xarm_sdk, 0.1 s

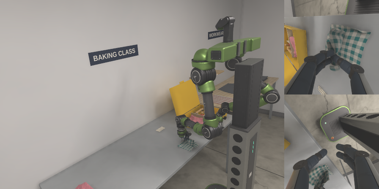R 170 -171 104, -9 25 -96, -94 31 17, 22, tips 0 -20 145, 12 20 146, -12 19 147. L 337 69 81, 6 -60 -80, -6 79 -60, 0, tips 0 8 145, 12 -2 146, -12 -4 146. Base. Camera -563 1288 1040, 72 -61 -32, -67 -74 -10
right.set_servo_cartesian([169.6, -171.3, 104.3, 170.2, 11.8, -110.0])
right.set_gripper_position(149)
right.move_thumb(0.0, -20.0, 145.4)
right.move_index(11.5, 19.5, 146.5)
right.move_middle(-11.5, 18.7, 146.8)
left.set_servo_cartesian([337.2, 68.5, 81.4, -142.9, 0.8, -174.9])
left.set_gripper_position(0)
left.move_thumb(0.0, 8.0, 144.7)
left.move_index(11.5, -2.0, 146.1)
left.move_middle(-11.5, -4.1, 146.2)
base.move(0.0, 0.0, 0.0)

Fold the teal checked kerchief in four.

right.set_servo_cartesian([169.9, -171.6, 104.2, 170.2, 11.9, -110.1])
right.set_gripper_position(150)
right.move_thumb(0.0, -20.0, 145.5)
right.move_index(11.5, 19.6, 146.5)
right.move_middle(-11.5, 18.5, 146.8)
left.set_servo_cartesian([336.4, 80.1, 66.4, -141.2, 0.9, -174.9])
left.move_thumb(0.0, -14.5, 132.4)
left.move_index(11.5, 15.0, 136.7)
left.move_middle(-11.5, 13.3, 136.8)
base.move(0.0, -0.1, 0.0)
